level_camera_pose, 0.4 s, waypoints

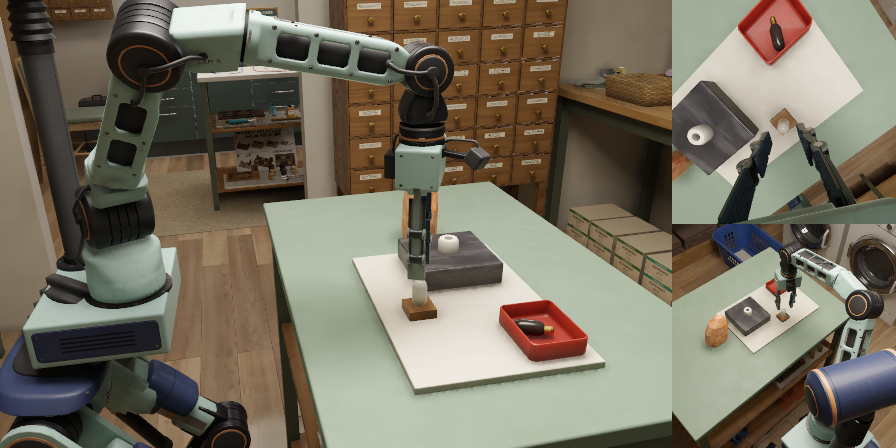R 114 390 808, 1 100 1, -26 1 -96, 45. Base. Camera 499, -1 38 93, 100 3 0
R529598452501600501474501404045 B500500500

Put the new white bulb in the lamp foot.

R529609452501600501474501404034
